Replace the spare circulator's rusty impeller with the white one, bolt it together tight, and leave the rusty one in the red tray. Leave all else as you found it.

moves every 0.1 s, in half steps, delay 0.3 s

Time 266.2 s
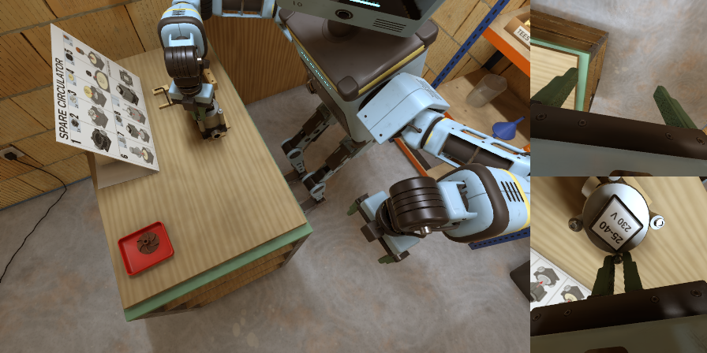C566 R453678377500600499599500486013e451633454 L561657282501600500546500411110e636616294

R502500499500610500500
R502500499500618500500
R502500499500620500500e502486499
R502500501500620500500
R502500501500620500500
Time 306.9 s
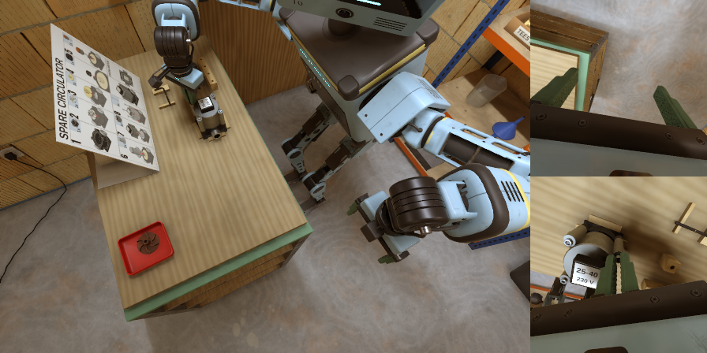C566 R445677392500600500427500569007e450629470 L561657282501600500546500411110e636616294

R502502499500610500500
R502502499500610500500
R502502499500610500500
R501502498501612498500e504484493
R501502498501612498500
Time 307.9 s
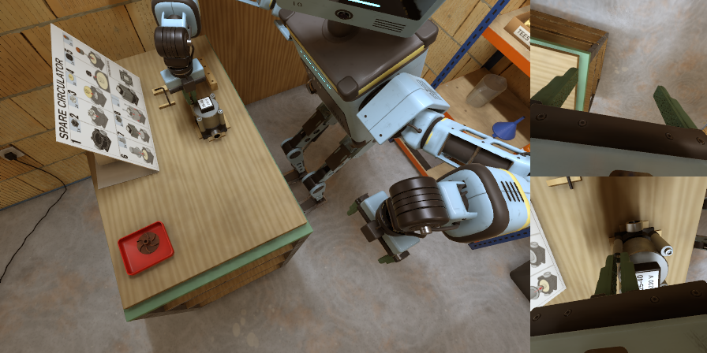C566 R445678392500600500593500536017e452622469 L561657282501600500546500411110e636616294

R494500500500382500500
R497500497500380500500
R499500496500380500500
R499500496500380500500
R499500496500380500500e497510495
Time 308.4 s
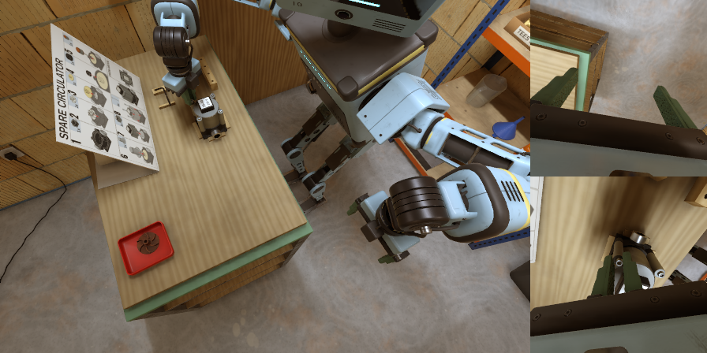C566 R444678392500600500530500595013e451625470 L561657282501600500546500411110e636616294

R501502496500380500500
R504500495500382500500
R506500500500382500500
R507500504501380498500e499508504
R505500512501380498500e498506506
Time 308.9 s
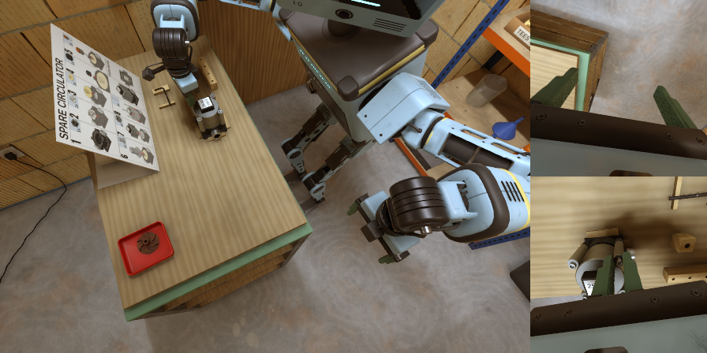C566 R444678391500600500421500562013e450629469 L561657282501600500546500411110e636616294

R504500520502380499500e498508512
R501500523502380499500e497510510
R501502517502382499500e500512508
R498502512502384501500e498510499
R497504510504382501500e498512499
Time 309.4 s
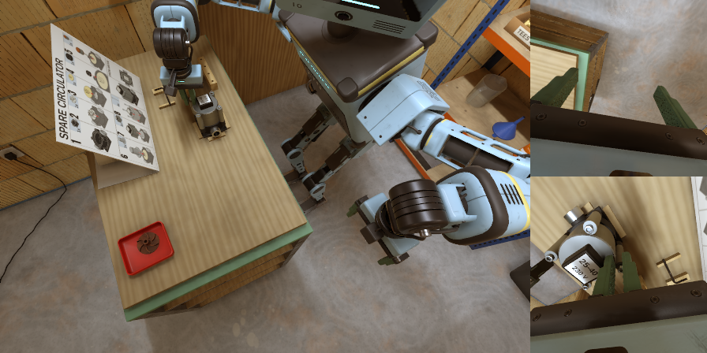C566 R444677391500600499405500468012e450631469 L561657282501600500546500411110e636616294

R497504510504380499500e499508498
R499504510504378499500
R501504511504380501500
R506504508504386501500
R506504508504424499500
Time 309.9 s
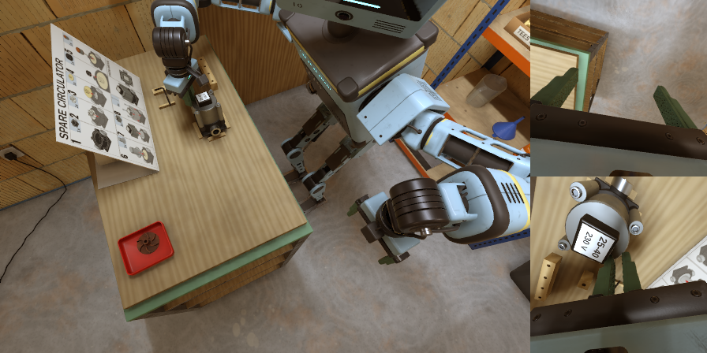C566 R444677391500600499486499401012e449634469 L561657282501600500546500411110e636616294

R499504510502470499500
hold
hold
R493504508504502501500
R494504506
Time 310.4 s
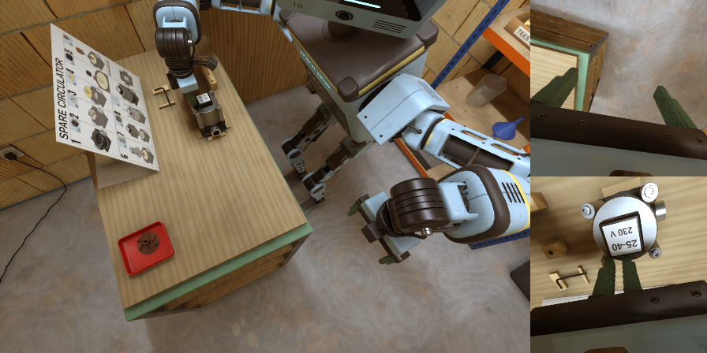C566 R446677391501600499541499409012e449635468 L561657282501600500546500411110e636616294

R500502500
R504498493
R504492495
R498482501
R493468508
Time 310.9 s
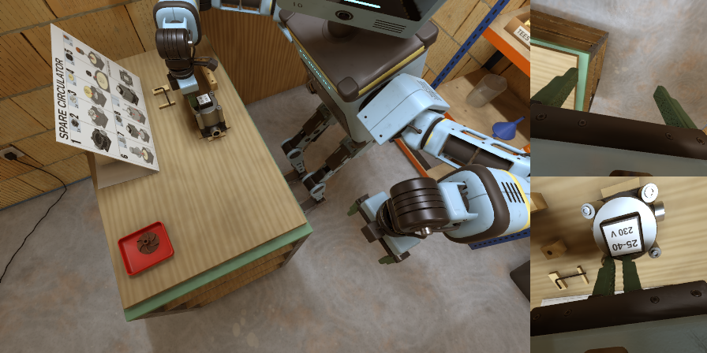C566 R447677389501600499542499409011e449635466 L561657282501600500546500411110e636616294

R493460510
R499474504
hold
hold
hold
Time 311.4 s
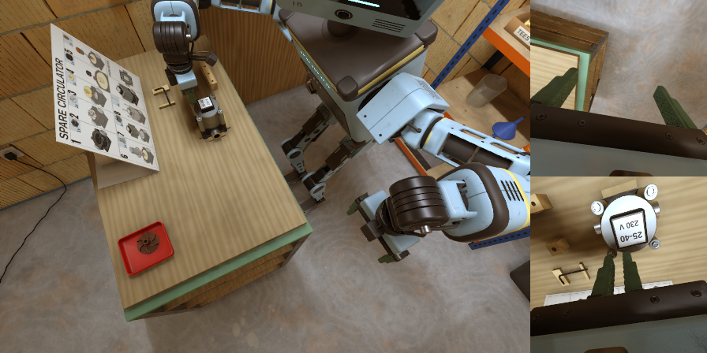C566 R447671390500600500541500409013e450632466 L561657282501600500546500411110e636616294

R492500514
R485502523500502500503
R488506517
R496508505e501496511
Re501494502
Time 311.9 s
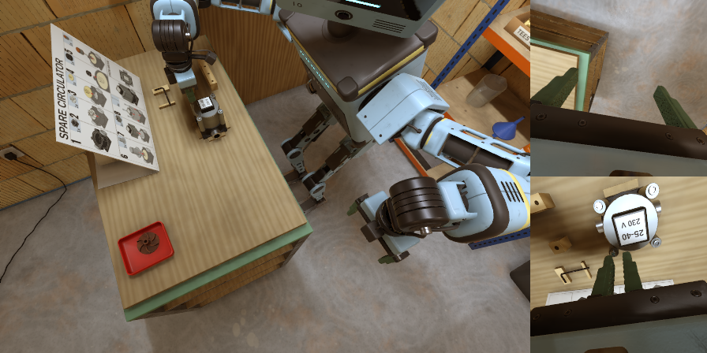C566 R445671392500600500540500408016e449633467 L561657282501600500546500411110e636616294

hold
R500502500
hold
hold
R500508500
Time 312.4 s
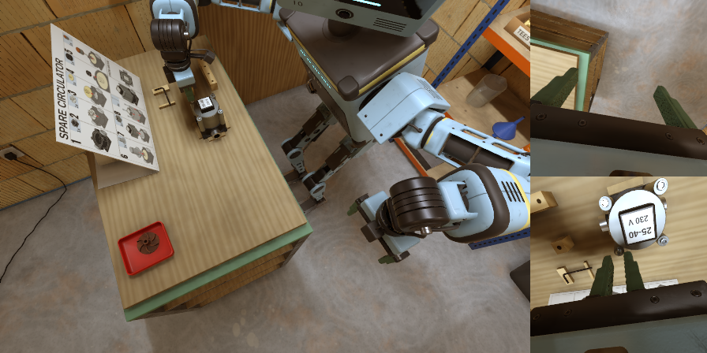C566 R445672392500600500540500408016e450632468 L561657282501600500546500411110e636616294

R500518500498500501500
R500522500
R500520500
R500514500
R500508500500508500483
R500504500500548500500
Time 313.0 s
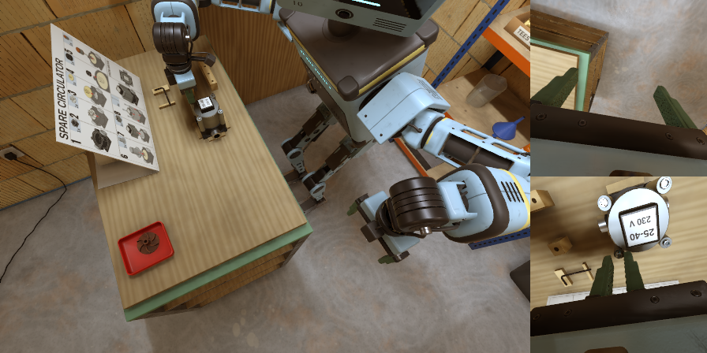C566 R445676392499600499540500408016e449634469 L561657282501600500546500411110e636616294

R500502500500594500500
R500502500500616500500
R500502500500620500500e502486501
R501502498500620500500
R501502498500620500500
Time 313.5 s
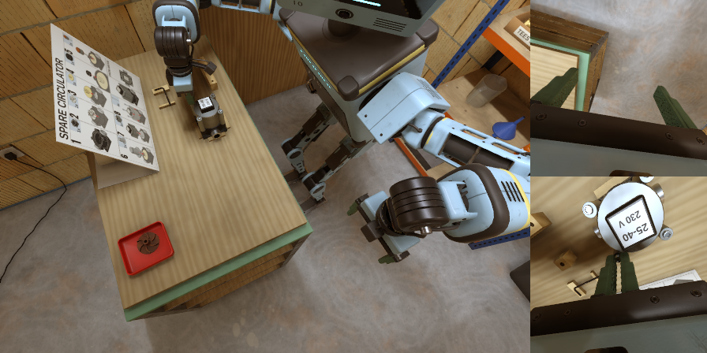C566 R445678393499600500495500400007e449634469 L561657282501600500546500411110e636616294

R501502498500618500500
R499502498500618500500
R499502498499620502500e500488500
R499502498499620502500
R497502497499620502500
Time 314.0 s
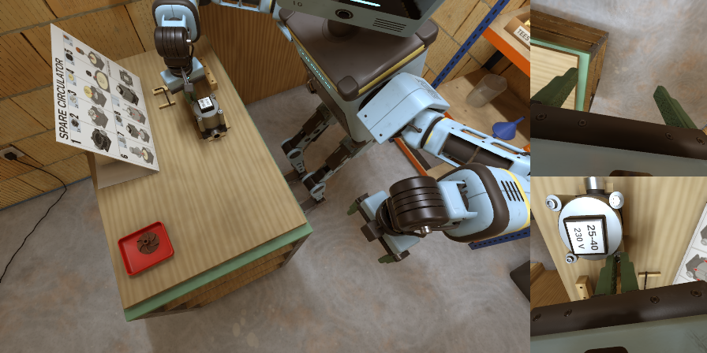C566 R445678393500600501408500460007e450632469 L561657282501600500546500411110e636616294

R497502497499620502500e504484501
R497502497499620502500
R497502497499620502500
R495502496499620502500
R494502498499620502500
